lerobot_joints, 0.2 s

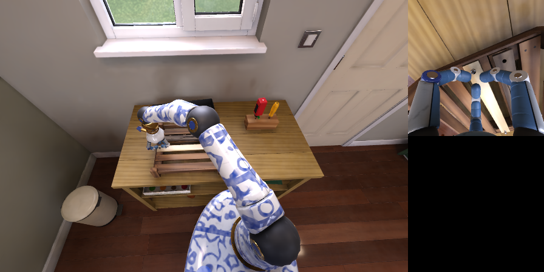R joints -38 67 29 63 -33 58 110, 423 480 63, 1 0 -100, 76 -65 0, 18, tips 0 -18 132, 14 8 132, -14 8 132. Torso joints 576. Base. Camera 11 164 810, 57 10 -82, 17 -99 0
{"j1.pos": -38.4, "j2.pos": 66.7, "j3.pos": 29.4, "j4.pos": 62.7, "j5.pos": -32.5, "j6.pos": 57.8, "j7.pos": 110.4, "grip.pos": 12, "thumb_x.pos": 0.0, "thumb_y.pos": -18.1, "thumb_z.pos": 131.7, "index_x.pos": 13.9, "index_y.pos": 8.0, "index_z.pos": 131.7, "middle_x.pos": -14.3, "middle_y.pos": 8.1, "middle_z.pos": 131.7, "t1.pos": 575.8, "forward.pos": 0.0, "left.pos": 0.0, "turn_left.pos": 0.0}

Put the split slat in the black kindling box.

{"j1.pos": -35.2, "j2.pos": 64.5, "j3.pos": 32.0, "j4.pos": 64.9, "j5.pos": -34.1, "j6.pos": 59.3, "j7.pos": 110.1, "grip.pos": 14, "thumb_x.pos": 0.0, "thumb_y.pos": -18.1, "thumb_z.pos": 132.7, "index_x.pos": 15.8, "index_y.pos": 8.8, "index_z.pos": 132.7, "middle_x.pos": -15.1, "middle_y.pos": 9.0, "middle_z.pos": 132.7, "t1.pos": 575.6, "forward.pos": -0.2, "left.pos": 0.1, "turn_left.pos": 0.0}
